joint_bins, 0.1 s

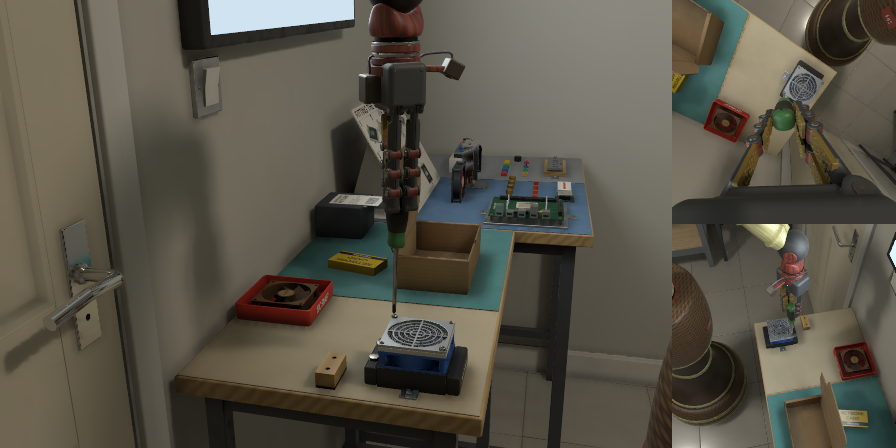R joints 6 5 30 95 0 50 -56, 561 -53 253, 1 0 -100, -77 64 -1, 31. Torso joints 250. Camera 104 754 506, 54 -78 -30, -83 -56 -3

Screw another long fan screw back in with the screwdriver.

128 128 129 128 128 126 122 36 128
